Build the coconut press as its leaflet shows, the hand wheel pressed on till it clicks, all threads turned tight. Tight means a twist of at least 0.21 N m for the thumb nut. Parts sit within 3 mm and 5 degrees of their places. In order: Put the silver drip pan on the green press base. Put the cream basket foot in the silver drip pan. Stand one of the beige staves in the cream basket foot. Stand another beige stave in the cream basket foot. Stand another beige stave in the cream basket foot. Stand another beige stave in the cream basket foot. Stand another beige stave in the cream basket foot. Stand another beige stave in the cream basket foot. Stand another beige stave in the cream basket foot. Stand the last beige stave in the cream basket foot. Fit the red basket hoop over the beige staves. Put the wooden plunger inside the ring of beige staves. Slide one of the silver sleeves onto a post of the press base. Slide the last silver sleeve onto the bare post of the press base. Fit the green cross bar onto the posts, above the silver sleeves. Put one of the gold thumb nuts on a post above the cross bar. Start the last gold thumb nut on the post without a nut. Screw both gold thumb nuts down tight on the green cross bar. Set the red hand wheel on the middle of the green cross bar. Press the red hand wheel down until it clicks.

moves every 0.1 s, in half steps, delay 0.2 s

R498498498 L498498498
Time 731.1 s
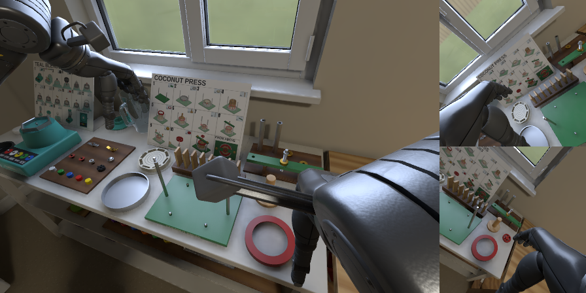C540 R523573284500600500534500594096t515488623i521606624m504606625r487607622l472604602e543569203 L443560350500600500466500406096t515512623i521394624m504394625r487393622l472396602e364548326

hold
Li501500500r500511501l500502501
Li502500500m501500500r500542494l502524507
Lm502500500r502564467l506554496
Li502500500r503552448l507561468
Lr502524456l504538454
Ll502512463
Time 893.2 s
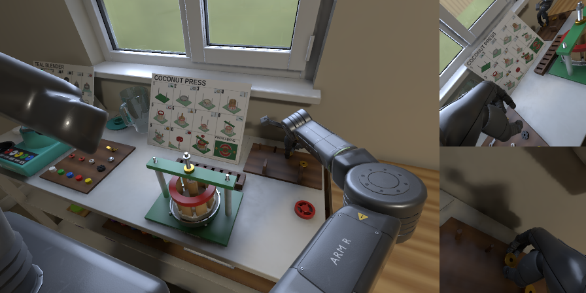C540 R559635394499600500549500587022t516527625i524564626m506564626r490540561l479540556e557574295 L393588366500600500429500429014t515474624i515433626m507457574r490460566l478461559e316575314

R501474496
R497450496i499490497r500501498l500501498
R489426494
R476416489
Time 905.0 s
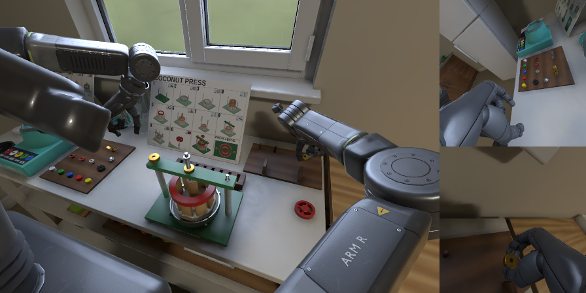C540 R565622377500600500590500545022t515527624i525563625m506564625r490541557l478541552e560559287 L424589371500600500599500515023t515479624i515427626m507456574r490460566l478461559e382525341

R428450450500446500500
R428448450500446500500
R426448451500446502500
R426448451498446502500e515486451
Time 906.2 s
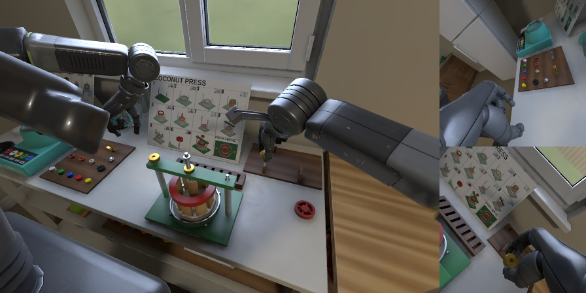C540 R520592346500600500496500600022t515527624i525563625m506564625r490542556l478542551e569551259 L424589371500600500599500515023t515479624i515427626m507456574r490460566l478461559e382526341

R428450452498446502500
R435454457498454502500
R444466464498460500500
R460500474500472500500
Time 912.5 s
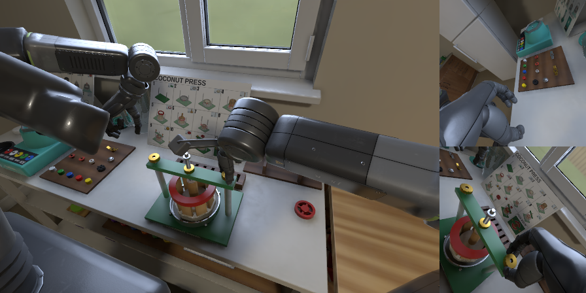C540 R498595332500600500503500600022t514527624i523563626m507564626r490543556l478542551e564543264 L424589371500600500599500515042t515482624i524425626m506424625r490460566l478461559e382526341

R498498498500620500500 Lt500499500i500501500m500501500r500500501
R498498498502624498500e396434574 Lt500495500i500503500m500502500r500500499
R498498498500624498500 Lt501489498i499506499m500505499r500500497l501499498
R498496498500624500500e408468560 Lt500501500i500499500m500500501r500500501l501500501
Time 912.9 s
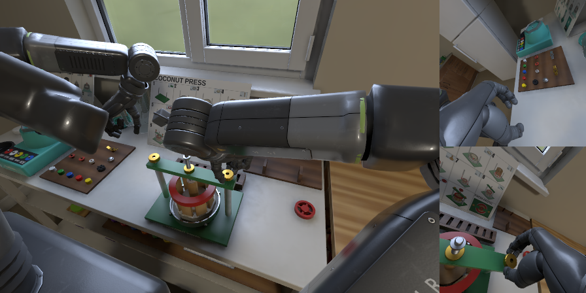C540 R498595332500600500577500563022t514527624i523563626m506564625r490543556l478542551e546527279 L424589371500600500599500515037t515479624i524427625m506427625r490460566l478461559e382526341

R500496498500624500500 Lr500500501
R499496496500624500500e438494544 Lm500497501
R497496496500624502500t504520494m500489496
R497496496500622502500e472508529
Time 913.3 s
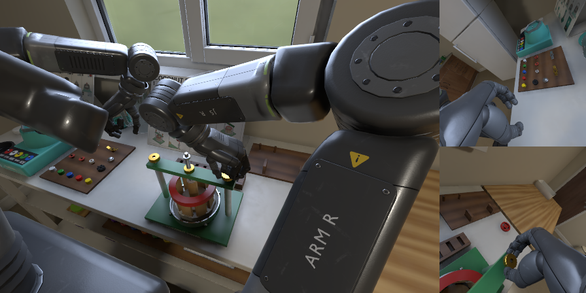C540 R498595332501600500598499478022t513527624i523564626m506565626r490543556l478542551e529523290 L424589371500600500599500515037t515479624i524427625m506427626r490460566l479461560e382526341

R498496498500622502500
R498496498500624502500
R498498498502622502500e531526505 L507498491
R498496498502622502500 L523494476
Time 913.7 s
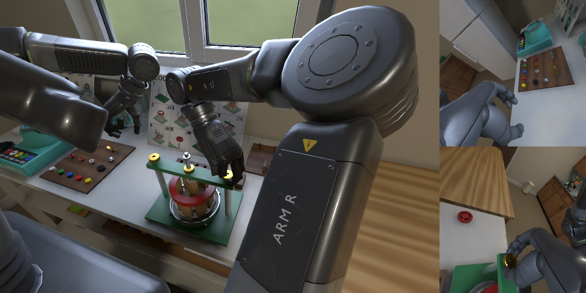C540 R498595331501600500534500406022t515527624i524564626m507565626r490543556l478542551e526525294 L424589371500600500599500515038t515480624i524427625m506427626r490460566l479461560e382525341

R498496500502624502500e560522479 L544488457e537486490
R498496500502624502500e580530466 L567482437e561468475
R498498498502622502500t500519494i498487495e596542453 L580482425e580456456
R500498498502622502500e595538435 L582482425e588454442
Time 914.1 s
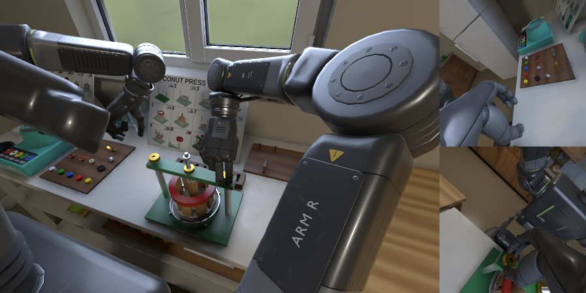C540 R498595331502600500457501410022t516528624i524564626m507564626r490543556l478542551e539530290 L433587363500600500599500515038t515480624i524427625m506427626r490460566l479461560e389522338

R500496500502624502500e585530418 L567494437e577466446
R498496500502624502500e577526409 L546518455498500498500e561482462
R498496500502624500500 L523538476e542496482
R498496502502624500500i498489497m499490496 L509546491e527504494
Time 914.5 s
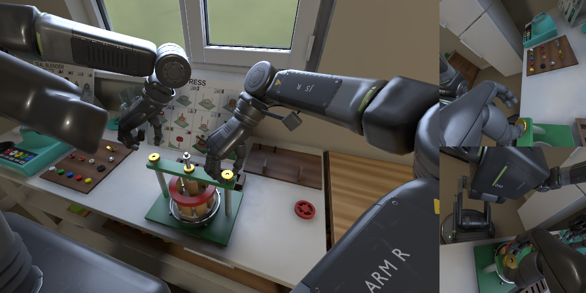C540 R498595331501600499403501476021t515527624i524563625m507564626r490543556l478542551e556537274 L447587350499600500599501515038t515480624i524427625m506427626r490460566l479461560e405514328

R498496500504598499500 L499538496e516506502
R498494500504548501500 L496518499
R498496500502512500500
hold
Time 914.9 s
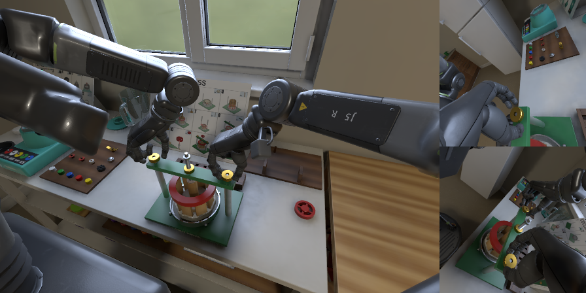C540 R498595331500600500409500541022t515527624i524563626m506564625r490543556l478542551e558531259 L448594349500600500599500515038t515480624i524427625m506427626r490460566l479461560e409515327

hold
R498498498500500500500
hold
hold
hold
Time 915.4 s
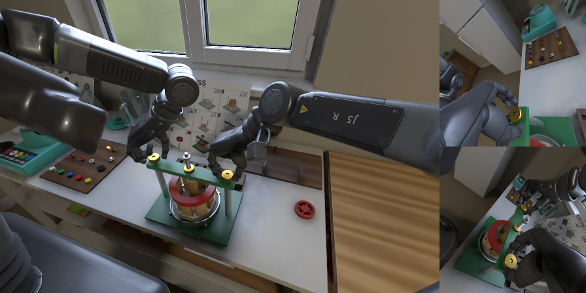C540 R498595331500600500409500542021t515527624i524563626m506564625r490543556l478542551e558531258 L448594349500600500599500515038t515480624i524427625m506427626r490460566l479461560e409515327

R498496500500496498500t501512497i499493498m500494498 L498496500t500496500i500504500m500505500
R500496500502492500500t500502500i500499500m500499500e507514509 L498496500502502500500t500495500i500505500
R500496500502486500500t500499500i500501500m500501500e516528514 L498498500502506500500i500505500m500506500
R500496500500476500500t499499500i500502500m500502500e520540525 L500498498500508500500t500496500i500505500m500506500e495504509
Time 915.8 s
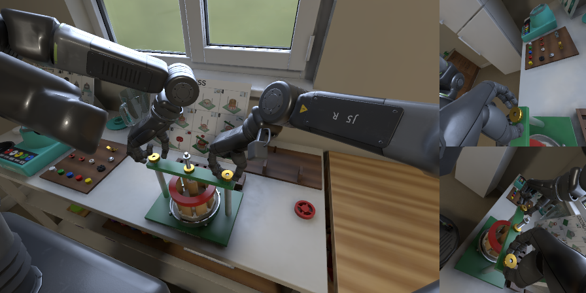C540 R498595331500600500408500539023t516526625i524564626m506564626r490543556l478542551e559532259 L448594349500600500599500514032t515477624i524430625m506430626r490460566l479461560e409515327

R498498498500446498500t499498500i499502500m500502500 L500498498500512500500t500497500i500505500m500506500e488510516
R498498498500414498500t500497500i499502500m500502500 L498498500500518500500t500497500i500505500m500503500e485512520
R496498499498394498500t500496499i500506499m500506499r500499502l500499502 L496500501500536500500t500496500i500501500m500500499e479512523
R498498500498386500500t500498500i500506499r500497504l501498503 L498498500500556498500t500495499i499503499m500504498l500500499
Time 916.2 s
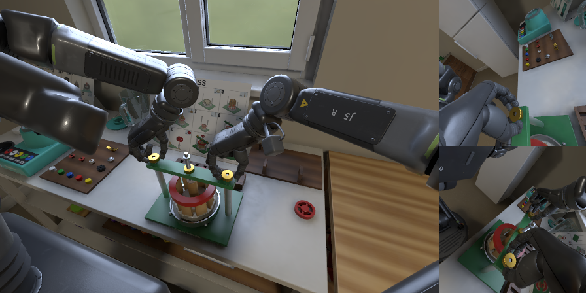C540 R498595331501600501400501503028t515524625i524567626m506567626r490543556l478542551e561540268 L449594349500600500600500505025t515474624i524434626m506434626r490460566l479461560e407516329

R498500498498382500500i500504500m500503500r500498506l501498505 L498500498500582500500t501488497i499506498m500508497r500500497l500500498e464504514
R495498497500380500500i500501500r500499505l500499504e441510590 L498500498500606500500t501485496i499508498m500511497l501500497e445510522
R496498499500380498500i500499500r500500504 L498498498500618500500t500487496i499506498m500509497r500500497
R496498499500380498500r500500503l500500502e436502570 L498498498500622498500t500485496i499507498m499509497r500500497l501499497
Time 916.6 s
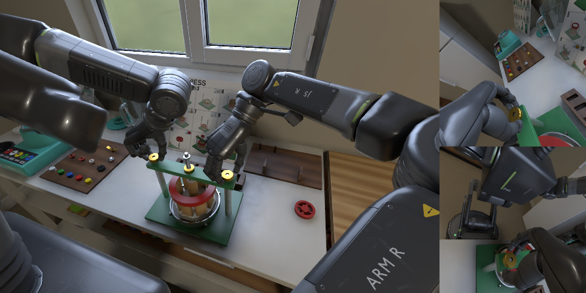C540 R498595332499600501432500427035t515522625i524573626m506572625r490541562l479539556e552544288 L449594349500600500587500450022t516473624i524436625m507435626r490460564l479461558e398517333

R496500499500380498500i500499500e429474549 L498498498502622500500t500483495i499507498m499510496r500500497e399540540
R496498499500380498500r500500502l501500502e416432521 L498498498502622500500t500481494r500500497l500500498
R498496498501382496500e415414499 L496498499500622500500i499508498r500500497l500500498
R499496496501382496500e429426486 L496498499500622500500i499507498l500500498
